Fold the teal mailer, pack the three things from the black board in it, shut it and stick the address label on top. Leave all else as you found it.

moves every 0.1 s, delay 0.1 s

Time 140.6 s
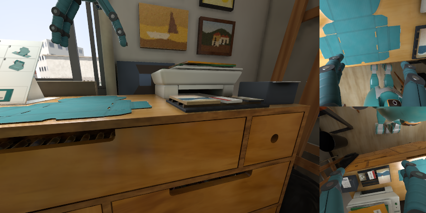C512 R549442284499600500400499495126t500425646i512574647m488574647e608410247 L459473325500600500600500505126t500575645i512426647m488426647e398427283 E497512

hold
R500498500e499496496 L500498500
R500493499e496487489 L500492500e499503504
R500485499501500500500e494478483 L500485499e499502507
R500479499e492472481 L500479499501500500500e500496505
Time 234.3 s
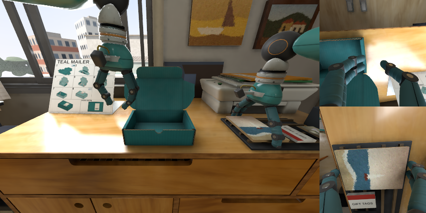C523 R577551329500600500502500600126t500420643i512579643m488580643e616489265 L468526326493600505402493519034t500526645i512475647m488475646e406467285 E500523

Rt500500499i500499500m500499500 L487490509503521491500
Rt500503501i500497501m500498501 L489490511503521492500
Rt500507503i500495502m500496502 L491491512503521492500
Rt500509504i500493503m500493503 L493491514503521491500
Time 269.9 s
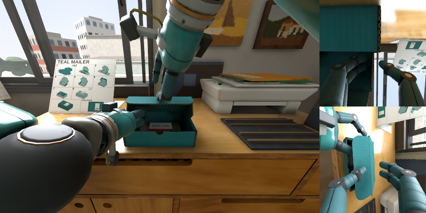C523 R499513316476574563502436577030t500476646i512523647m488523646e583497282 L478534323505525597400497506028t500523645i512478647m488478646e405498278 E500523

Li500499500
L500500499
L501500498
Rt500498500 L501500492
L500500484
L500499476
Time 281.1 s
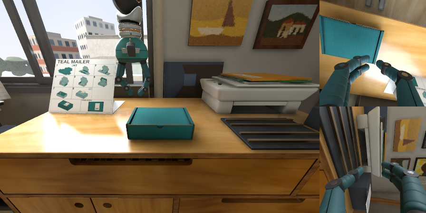C523 R620530302505513599501401512040t500471645i512528647m488528647e622509170 L481523338500600502401501485014t500516646i512486646m488485646e452423281 E500523

R560502486489502500500
R556502487490502500500
R543502490493502500500
R522501495
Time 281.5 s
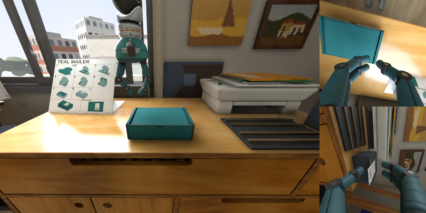C523 R645531295507528596502404527040t500471645i512528647m488528647e631491170 L481523338501600502401501485014t500516646i512486646m488485646e452423281 E500523

R506500499499501500500
hold
hold
hold
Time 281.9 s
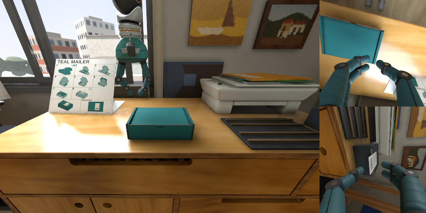C523 R648531295508529595502404529040t500471645i512528647m488528647e631490170 L481523338501600502401501485014t500516646i512486646m488485646e452423281 E500523

hold
R499501500
hold
R500501499
hold
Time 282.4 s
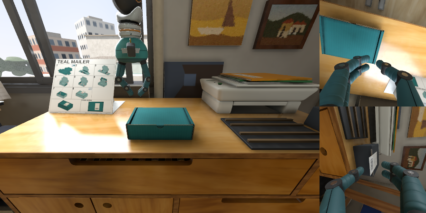C523 R648531295508529595502404529040t500471645i512528647m488528647e631490170 L481523338500600502401501485014t500516646i512486646m488485646e452423281 E500523

hold
R504505504506500500500t500503500i500497500m500497500
R507510508511500499500t500505500i500495500m500495500
R507511509511500499500
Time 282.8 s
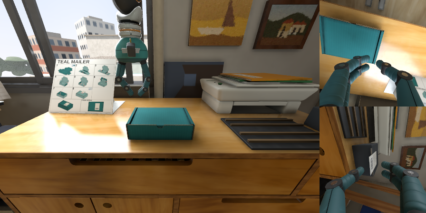C523 R650534296509521597502402521036t500473645i512526647m488526647e627501170 L481523338501600502401501485014t500516646i512486646m488485646e452423281 E500523

R504508510509500499500t500505500i500495500m500495500
R502505512506500500500t500505500i500495500m500495500
R501503513504500500500i500495500m500495500
R501501513503500500500t500504500i500495500m500495500
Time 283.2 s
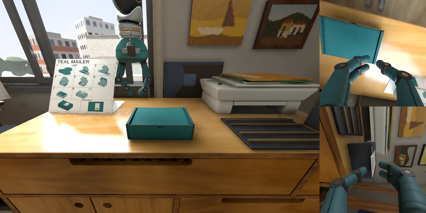C523 R651536301508511599501401511025t500479645i512520647m488521647e622513175 L481523338500600502401501485014t500516646i512486646m488485646e452423281 E500523

R501501512502500500500t500504500i500495500m500495500
R501500507t500504500i500495500m500495500
R500501502t500504500i500495500m500495500
Rt500504500i500495500m500495500
